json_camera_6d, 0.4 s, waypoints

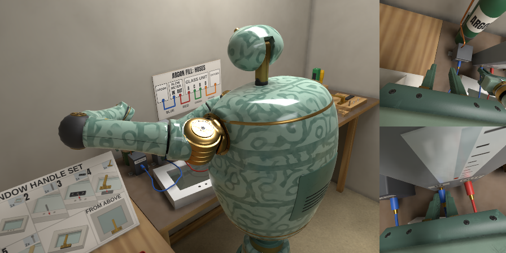R -127 155 1326, -22 63 75, 81 -32 50, 14. L -290 84 1114, -21 62 75, 81 -32 49, 30. Base. Camera 749, -9 -90 -43
{"right": {"position": [-0.127, 0.155, 1.326], "rotation": [-0.551, -0.708, 0.440, 0.806, -0.316, 0.501], "gripper": 0.014}, "left": {"position": [-0.290, 0.084, 1.114], "rotation": [-0.547, -0.715, 0.435, 0.809, -0.319, 0.493], "gripper": 0.030}, "base": [0.000, 0.000, 0.000]}

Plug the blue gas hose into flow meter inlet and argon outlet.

{"right": {"position": [-0.135, 0.150, 1.338], "rotation": [-0.551, -0.706, 0.445, 0.807, -0.316, 0.498], "gripper": 0.000}, "left": {"position": [-0.290, 0.084, 1.113], "rotation": [-0.547, -0.715, 0.435, 0.809, -0.319, 0.493], "gripper": 0.030}, "base": [0.000, 0.000, 0.000]}
